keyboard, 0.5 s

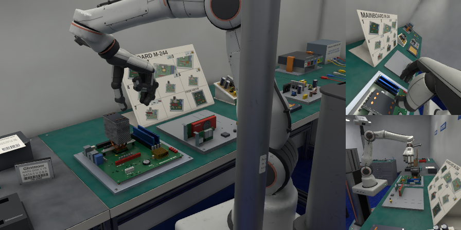R -138 361 1015, 0 100 0, 78 0 62, 58, tips 21 27 177, 34 106 178, 9 106 178, -14 57 88, -31 56 78. Base. Camera 534, -1 38 93, 100 4 0

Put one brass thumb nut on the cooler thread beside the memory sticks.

> d39 f17 w9 ring 0 0 5 little 0 -1 5
